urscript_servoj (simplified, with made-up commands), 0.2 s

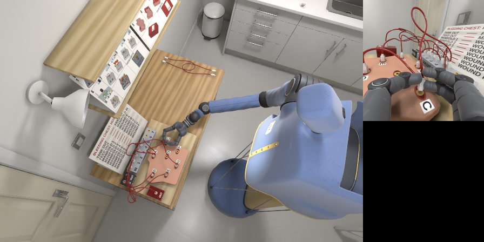R joints 2 26 -29 100 -31 4 104, 675 38 899, 49 86 -16, 87 -48 9, 0, tips 0 -14 159, 15 7 161, -15 11 161. Torso joints 916. Base. Camera 389 439 2438, 14 -35 -93, -93 -37 0
servoj([0.0398, 0.4497, -0.5003, 1.7382, -0.5454, 0.0672, 1.8222])
rq_move(255)
set_thumb([0.000, -0.014, 0.159])
set_index([0.015, 0.007, 0.161])
set_middle([-0.015, 0.011, 0.161])
set_torso([0.916])
set_base([0.000, 0.000, 0.0000])

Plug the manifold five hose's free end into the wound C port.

servoj([0.0281, 0.4346, -0.4950, 1.6929, -0.5315, 0.1636, 1.7866])
set_thumb([0.000, -0.008, 0.156])
set_index([0.015, 0.001, 0.158])
set_middle([-0.015, 0.004, 0.158])
